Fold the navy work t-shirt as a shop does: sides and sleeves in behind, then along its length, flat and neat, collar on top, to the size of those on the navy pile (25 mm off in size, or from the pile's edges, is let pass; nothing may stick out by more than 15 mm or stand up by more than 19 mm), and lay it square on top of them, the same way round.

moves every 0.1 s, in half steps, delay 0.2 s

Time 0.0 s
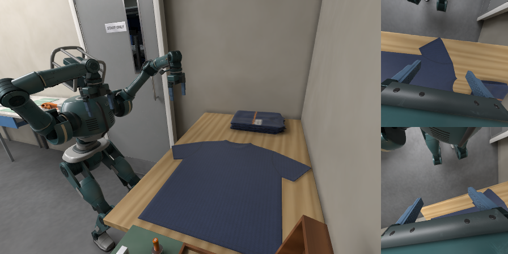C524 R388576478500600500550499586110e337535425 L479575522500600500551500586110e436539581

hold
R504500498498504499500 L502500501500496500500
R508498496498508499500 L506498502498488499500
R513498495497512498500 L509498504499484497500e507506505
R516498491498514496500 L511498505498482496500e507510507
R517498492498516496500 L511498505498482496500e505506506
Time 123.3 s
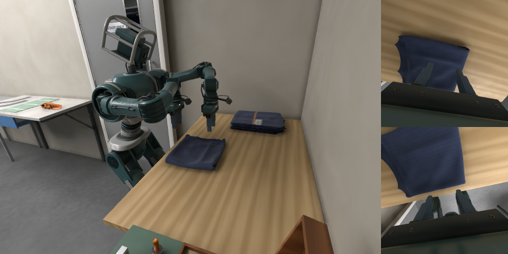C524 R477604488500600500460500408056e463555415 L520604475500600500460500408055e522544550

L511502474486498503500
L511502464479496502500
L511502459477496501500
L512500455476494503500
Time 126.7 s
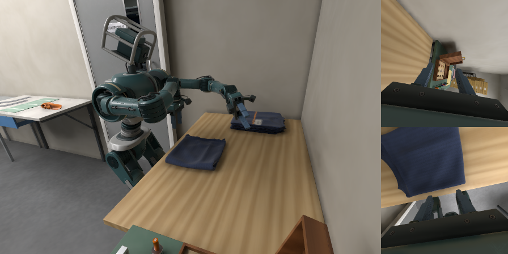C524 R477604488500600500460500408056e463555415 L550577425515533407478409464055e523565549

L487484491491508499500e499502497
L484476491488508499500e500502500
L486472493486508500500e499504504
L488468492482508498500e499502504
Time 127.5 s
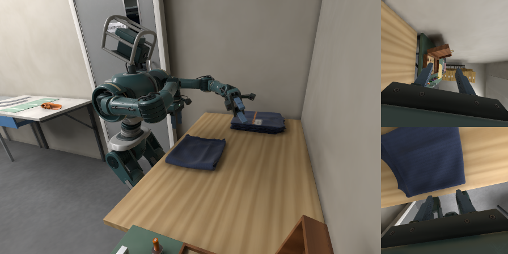C524 R477604488500600500460500408056e463555415 L545565422505512401473404488055e523565549

L509458497478494497500e499504502
L517462500480490498500e500500500
L527466504482486498500e500504500
L532472507485484497500e501506498
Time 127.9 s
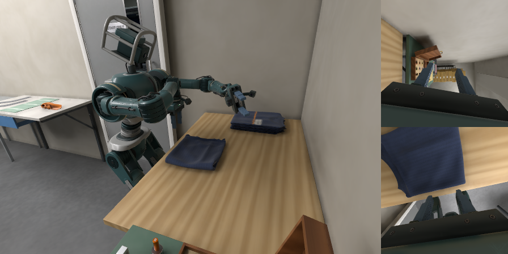C524 R477604488500600500460500408056e463555415 L547557422510497401472404500055e523565549

L536480508488482499500e500502500
L542490509493478500500e500502500
L542498509499476502500e499504502
L544510511505476503500e499502502
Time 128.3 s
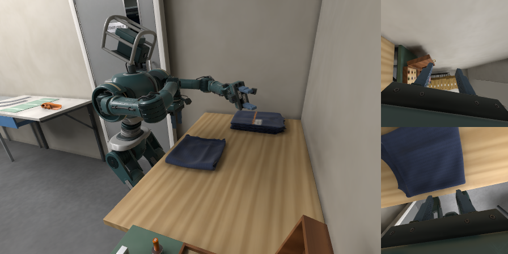C524 R477604488500600500460500408056e463555415 L555553423524489404471404503055e523566549

L540518513509478504500e500500500
R498502499 L535532512514480505500e500504500
L529538510518484505500e499506502
L522542510522488508500e500502500
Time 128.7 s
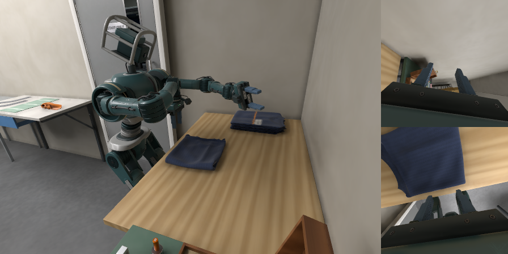C524 R477604488500600500460500408056e463555415 L564558426539498408475404492055e523566549

L513548509526492508500e499502502
L504552508528496509500e499500497
L495552507528502509500e499500502
L488552506526506508500e500502500
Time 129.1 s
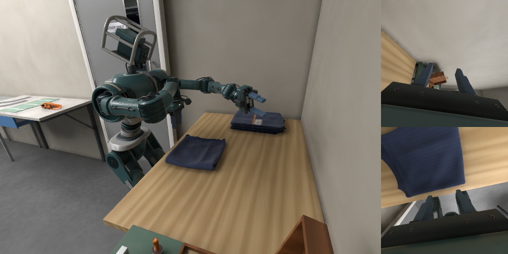C524 R477604488500600500460500408056e463555414 L566568428543517411482405473055e523567549

L481550506526510508500e500502500
L472546505523512509500
L469538503522514508500e499502502
L469534503519516508500
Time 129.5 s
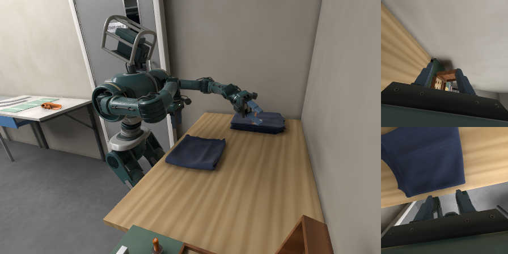C524 R477604488500600500460500408056e463555414 L562577429536533413484410460055e523567549

L467530502516518509500
L469524503513518506500
L469518503511516505500
L473516504509514504500
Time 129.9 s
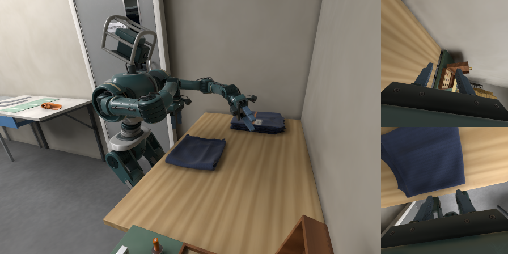C524 R477604488500600500460500408056e463555414 L555584429522545414483415451055e523568549

L477512501507512505500
L482508502505510503500e500498500
L487504501503506502500e500496500
L494502501e501496498
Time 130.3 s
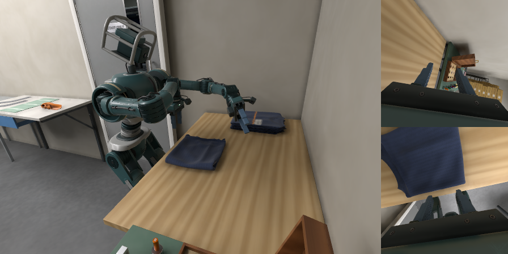C524 R477604488500600500460500408056e463555414 L551586429515550414481417448055e523568549

L498502499500502500500
L500500500
hold
hold
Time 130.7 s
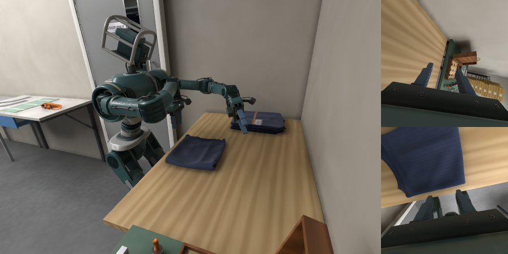C524 R477604488500600500460500408056e463555414 L550586430513550414480417448055e523568549

R499506497 L492510504506500499500
R497512493501500498497 L484518509512500496500
R495516489 L480524511516502494500
R495516487499500497500 L478526514519502494497
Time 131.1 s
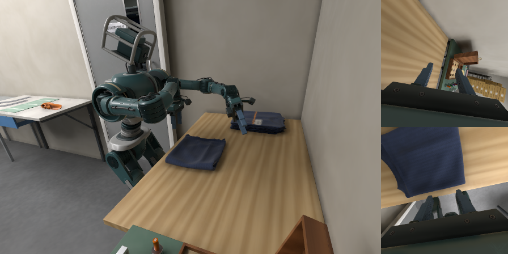C524 R477606487501600501460501408053e462556414 L548589431514554417479420444055e523567549

R493520485 L473530515522502493500
R492522487499500497500 L471532517522502493500
R493524485 L467538516525502493500
R494524484502500497500 L466540518527502492500
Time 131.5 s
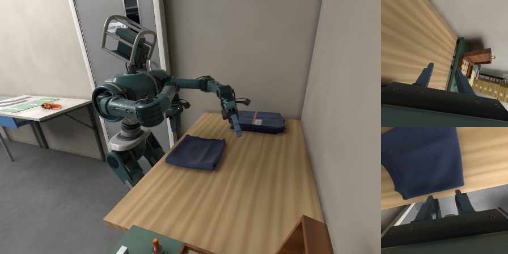C524 R475610484502600500460501408053e460558411 L542595434516566426474431433052e523565549

R492526483 L463542518528502490500e495478482
R491528482499500497497 L464544521530502492500
R491528482501500496500 L461542522530504492500
R491528482 L461544522531504490497
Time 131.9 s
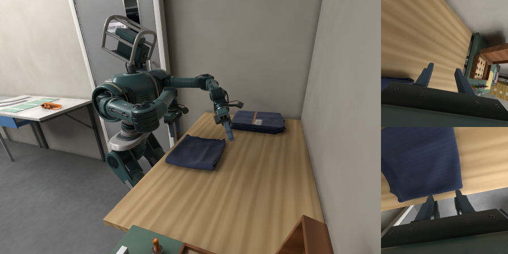C524 R474615481504600501460502408050e456562407 L535603437519577439470446422052e523561546

R491528482 L461546522531502490500
R491528482499500497500 L461546522531502490500
R491528482501500496500 L462544520530502492500
R491528482501500496497 L462542520530502492500
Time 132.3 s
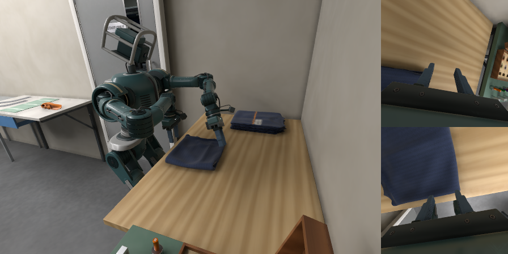C524 R472621477506600501460504408050e451565403 L527613442524587457465467412049e520559540

R492528483 L464542521528502490500
R494524484502502497500 L465540519527502492497
R493524485 L468538519526502491497e479498464
R491522484499500497500 L470536516525502493500e477500463
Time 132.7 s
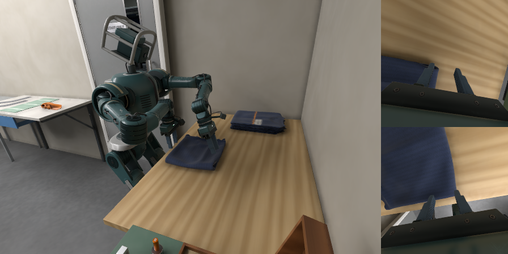C524 R470627473509600503460506409047e446569400 L519623447530593478462490408046e517559533

R493520485499500497500 L471532514522502493500e478502465
R494518488 L474528513521502495500
R495516489501500498500 L478526511518502495500
R496514492 L482522509515502496500
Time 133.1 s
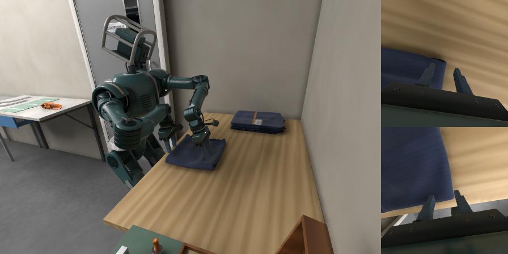C524 R469632470510599503460506409047e441571397 L513630450535593492461507408046e512559525

L488514506
hold
hold
hold
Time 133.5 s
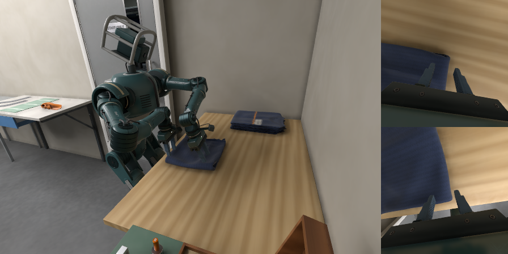C524 R468633469510599503460507409047e440572397 L511632451536593496460512409046e510561523

R501506498499500497500 L500504500
R501512498 L500510500
R498516499499500497500 L500516500
R500518500501500496500 L500518500
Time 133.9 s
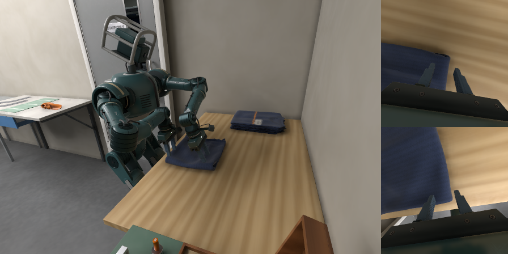C524 R468634469512599503460507409047e439573397 L511633451536593496460512409046e510561523

R497522501501500496500 L500522500
R498524499501500496500 L500524500
R500524500499502494500 L499524502
R498526499499502494500 L499524502
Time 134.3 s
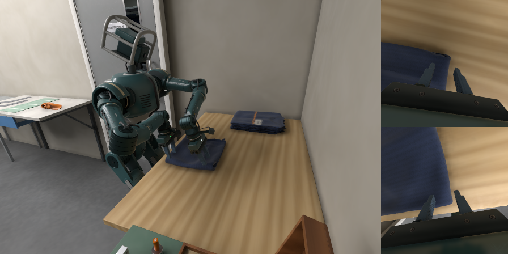C524 R468639469515599503460509409047e438576396 L511637451536593496460512409046e510564522

R498526499500500493500 L500526500
R498526499502500494500 L500526500
R500524500501500496500e496510499 L498524499
R500524500501500496500e497508501 L497524501
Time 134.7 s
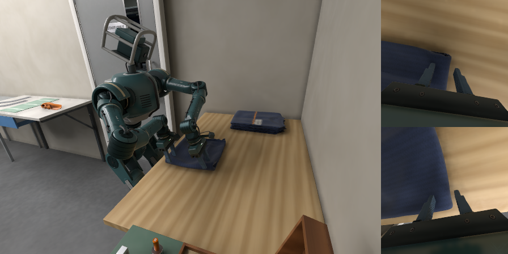C524 R468645469519598503460511409047e436579396 L511643451536593496460512409046e509567522

R501522498499500494500 L500522500
R498520499499502494500 L502520501
R500516500501502496500 L500516500
R500514500 L500514500
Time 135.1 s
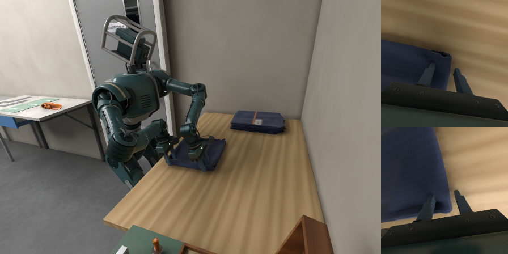C524 R468649469523597502460512409047e435582397 L511648451536593496460512409046e508570521

hold
L500506500
L500504500500500500500
hold
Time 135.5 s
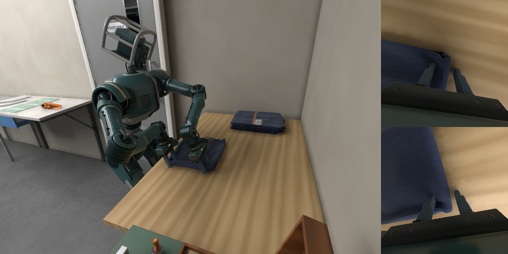C524 R468650469524597503460513409047e434583396 L511649451536593497460512409046e508571521

L500504500
hold
R500504500498500499500
R500506500498500499495 L500506500500500500496
L502506501
R502506501499500502494 L501504503499500502495
L501504503
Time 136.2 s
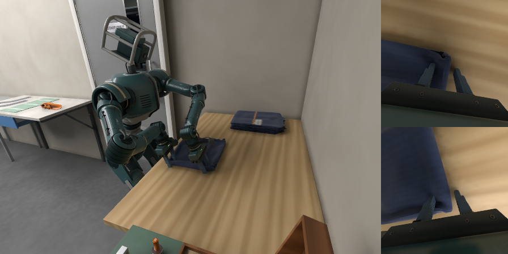C524 R468650469525597503460513409043e434583397 L511649451537593497460513409043e508571521

R500504500499500502495 L501506503499500502495
R502504501
R502506501499500502495 L501506503499500502496
R501506503
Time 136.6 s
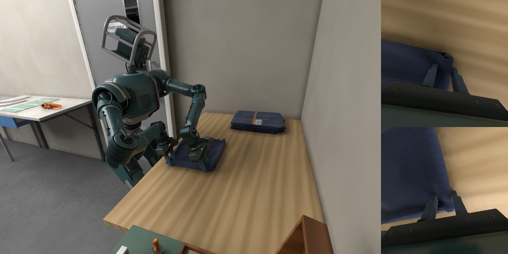C524 R468650470525597503460513409034e435583397 L511649452537593497461513409033e508571521

R500506500499500502495 L501506503499500502495
R502506501 L502506504
R502506501499500502495 L502506504500500500494
L502506504
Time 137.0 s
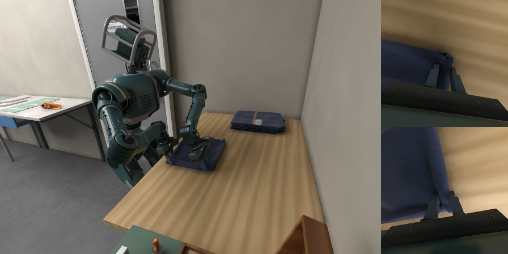C524 R469650470525597503460513409025e436583397 L511648452537593496461512409026e509571522

R500506500499500502495 L501508506501500503495
R501506503 Le502496501
R502506504499500502493 L502508504501502503494
L501506506
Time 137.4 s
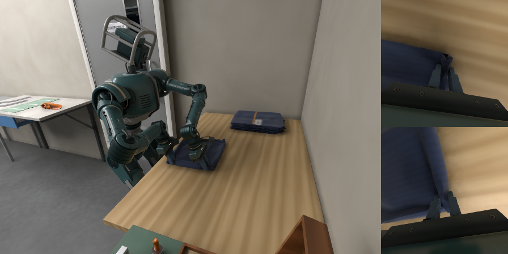C524 R469650471525597503460513409018e436583398 L512648453536593497461512409018e509570522

R501506503499500502495 L501508506500500500495
R501506506 L502508504
R501508506500500500495 L504508505500500500496
R502508504 L504508505
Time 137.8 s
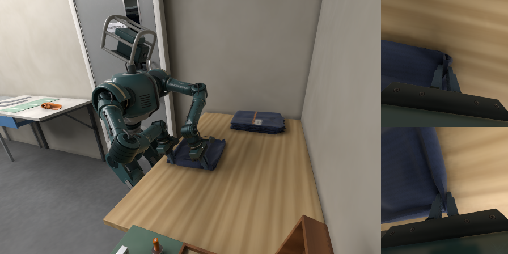C524 R469650472524597502460512409012e438584398 L512648453537593496460512409011e510569523

R501508503501500503500 L504508505
R501508506 L505508506
R501510506 L505508506
hold
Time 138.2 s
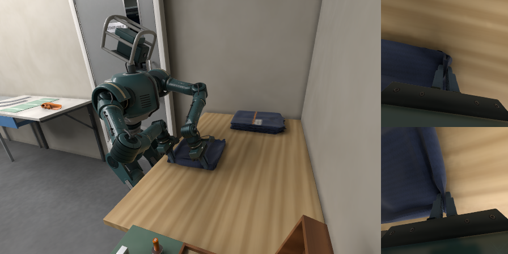C524 R470650472525597502460512409008e439584399 L512648454536593496460512409008e510569524

hold
hold
R502500508 L505502506
R503492514502500501500 L506494512503500499500
R506488516 L510488514
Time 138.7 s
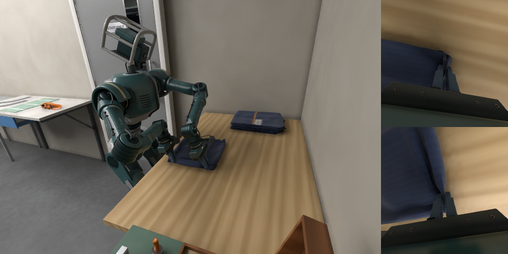C524 R470650473525597502460512409008e439584400 L512648454536593496460512409008e511569524

R506484516503500499500 L509482516503500499500
R508482517 L510480517503500499500
R508480517503500499500 L509480516503500499500
R508478517503500499500 L508478517503500499500
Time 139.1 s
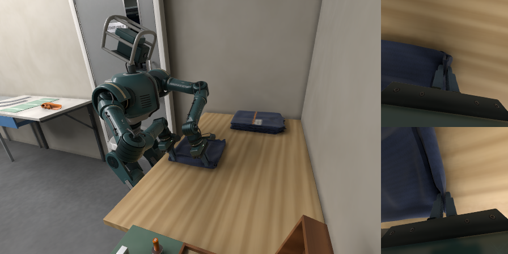C524 R471646476525597504460514409008e443584401 L514645458537593498460514409008e513566527

R508476520503500499500e524488511 L509478518
R508474520 L508476520504498498500
R510474521501500498500 L510474521
R509474518503500499500 L510472521
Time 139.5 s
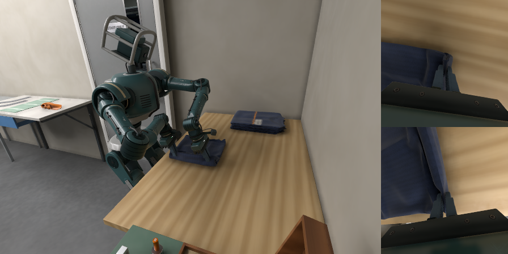C524 R473641480525597505460515409008e447582404 L516640462537593500460516409008e515563530

R510472521503500499500 L510470521
R511470522 L510470521503500499500
R510468524 L511470522
R511468522501500498500 L511468522
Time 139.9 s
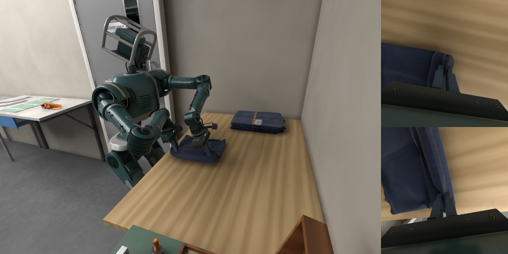C524 R475635485525596507460517410008e452580407 L517634466538593501461517410008e517559534

R510466524 L510466524
R510464524500500500500 L510464524
R512462525 L513462526500500500500e510470531
R512462525499500502500 L513462526499500502500e509468533
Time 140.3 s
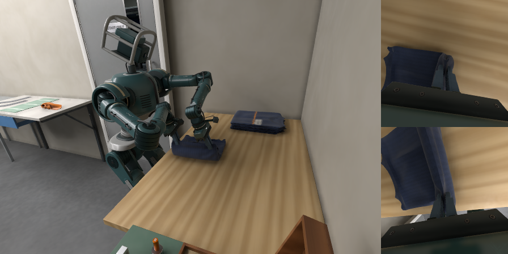C524 R477628490526596507460517410008e458577411 L520626471538592501461517410008e520554540

R513462526e533468530 L513460526
R512460528497500501500e533470533 L513460526497500501500
R514458529497500501500e532470534 L515458527497500501500
R512458528496500502500e529476535 L515458527497500501500
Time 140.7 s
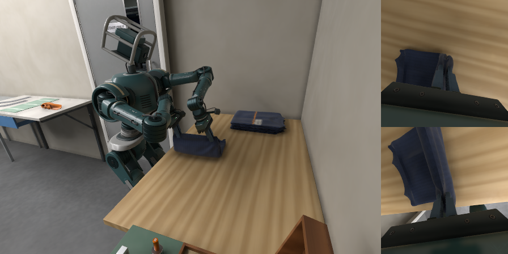C524 R480620495525597506460516410008e465572417 L523618477537593500460516410008e522548547

R513456526e526474537 L513456526497500501500
R513456526497500501500e524470536 L513454526496500502500
R515456525496500502500 L513456526
R515454525496500502500 L515456525496500502500
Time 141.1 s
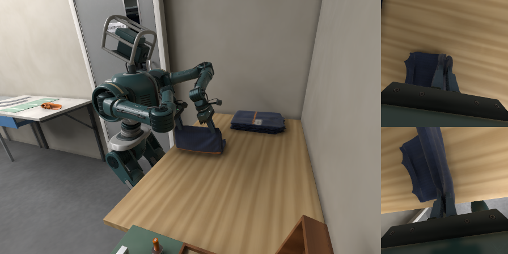C524 R483610501524597503460513409008e470566425 L525609482537593497460513409008e523543556

R513454523496500502500 L512454521496500502500
R511456522e512454528 L511454522
R512456521497500501500e507440525 L512454521497500501500
R510456517497500501500e504446522 L510456517496500502500
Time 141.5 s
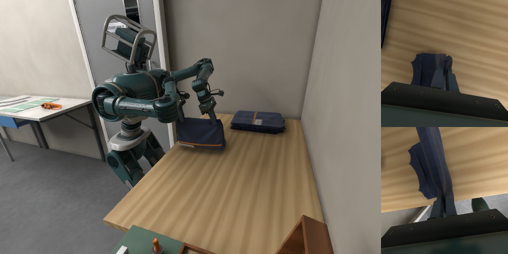C524 R486601506523597501460510409008e474558431 L528599488535593495460510409008e523539564

R510456517497500501500e504460522 L510456517
R509456516496500502500e502458518 L509456516497498501500
R507456515e496446519 L510456514497500501500
R508456513497500501500e495450518 L510456514497500501500
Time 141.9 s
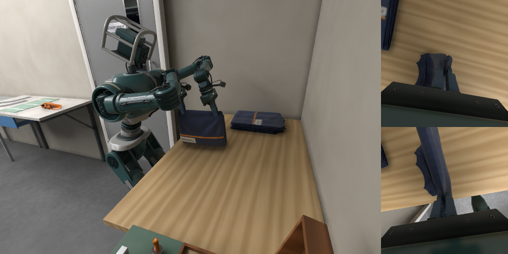C524 R488592509522597499460508409008e475548436 L530591491534594493460508409008e522536570

R508458513497500501500e498464518 L508458513499500502500
R508460513e495462518 L509458511499500502500
R508460513499500502500e489452516 L509458511497500501500
R508460510497500501500e489458516 L508460510497500501500
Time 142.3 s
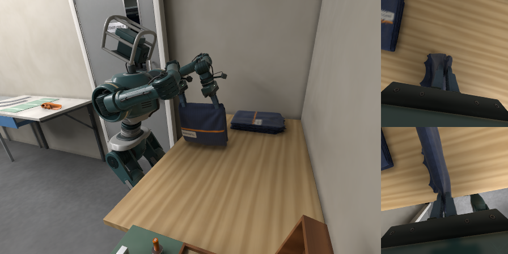C524 R489583512522598497460506409008e474538440 L532582494534594491460506409008e521533574

R508460510497500501500e495472518 L508460510497500501500
R508462510e496476517 L508462510
R506464509499500502500e490466515 L507462507497498501500
R505464506496500502500e483458515 L505464506
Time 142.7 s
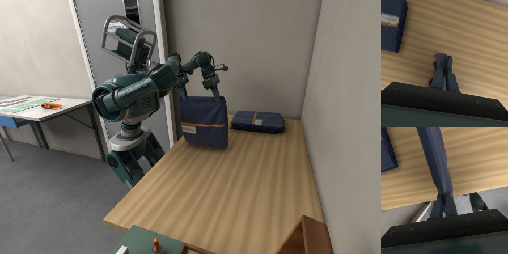C524 R491575515521598495460504409008e472531444 L533573496533594490460504409008e519530577

R505466506e487466515 L505466506499500502500
R505468506e491476513 L505468506499500502500
R505468506499500502500e488474511 L505468506497500501500
R504470505e484470513 L507470505497500501500
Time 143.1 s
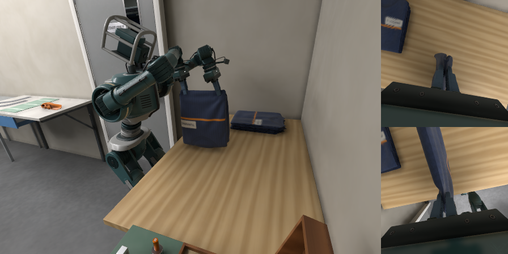C524 R492567516520598494460502408008e470524447 L534566498532594489460503408008e518528578

R504472505497500501500e485472511 L504470505
R503474502e490480510 L503474502
R503474502e493484510 L503476502497500501500
R503476502e492484509 L503478502
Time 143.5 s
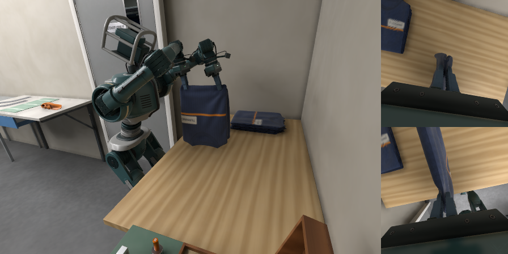C524 R493561517519598492460501408008e467519449 L536559499532594487460501408008e517526579

R502480504e489482509 L503478502
R501488503499500502500e491488506 L502486501
hold
hold
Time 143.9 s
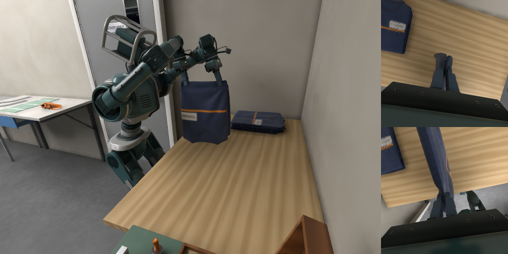C524 R494556518519598492460500408008e465515451 L536555499531594486460500408008e517525579

hold
hold
hold
hold
hold
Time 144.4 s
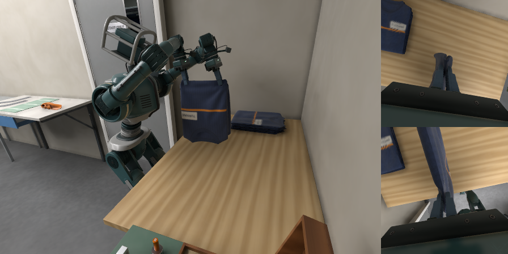C524 R494556518519598492460500408008e465515451 L536555499531594486460500408008e517525579

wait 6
R499498497500498500500 L502498501500496500500
R498496492500494500500 L503496502500494500500
R497496491500492500500 L503496502500492500500
R497496491498490499500 L502496504500490500500
R500496490498490499500 L504496505500490500500
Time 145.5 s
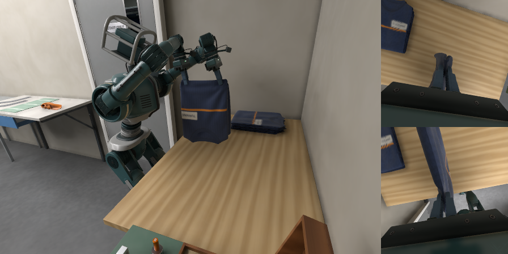C524 R493556517519598493463500407008e465516449 L537554500532594487463500407008e516524579

R500496490500490500500 L504496505498490499500
R498496489499490502500 L505496503498490499500
R499494487497490501500 L504496505499490502500
R499494487497488501500 L504494505499488502500
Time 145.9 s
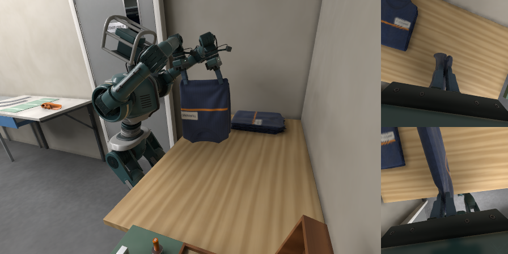C524 R493555514520598493470500405008e464516447 L537554500533594489470499405008e516524579

R500494486499488502500e490492486 L504494505498488499500
R500496486499488502500e485488487 L507494505498488499500
R500494486497486501500e486488488 L505496506497486501500
R500494486497486501500e492496487 L505496506497486501500
